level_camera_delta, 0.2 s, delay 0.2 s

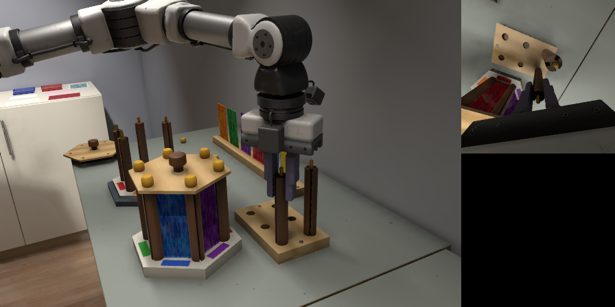R 65 273 550, 0 100 0, 86 0 -52, 20. Base. Camera 388, -2 35 93, 100 5 0

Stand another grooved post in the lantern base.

R485466520500495500490 B500500500
